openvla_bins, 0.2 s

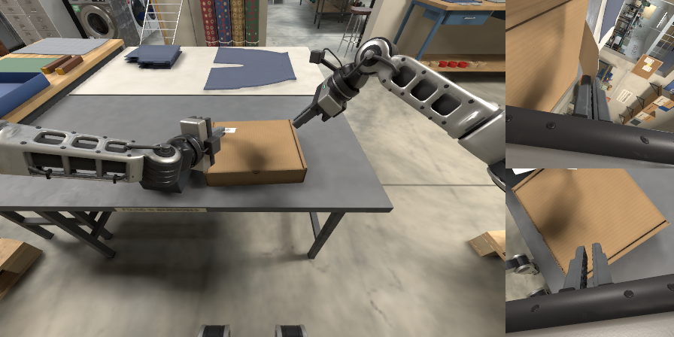R 122 -126 533, -54 40 74, 34 -69 63, 9. L -86 -97 524, 35 -44 83, 0 -88 -47, 0. Base. Head 0 48. Camera 481, 0 -67 -74

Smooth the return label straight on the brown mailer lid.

120 117 140 129 129 128 28 146 125 134 128 126 126 0 128 128 128 128 128
